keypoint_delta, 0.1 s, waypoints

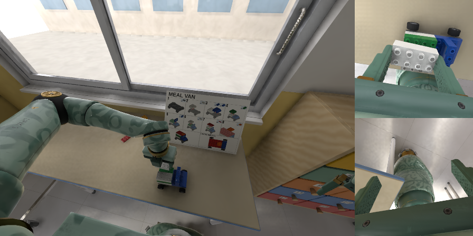R 474 412 39, -4 99 -15, 47 -12 -88, 110. L -62 484 207, 0 100 1, 97 0 -24, 62. Base. Camera 614, 0 72 70, 100 0 0

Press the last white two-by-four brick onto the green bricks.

R499500500500501500503501502 L512511495493500508509502491 B500500500
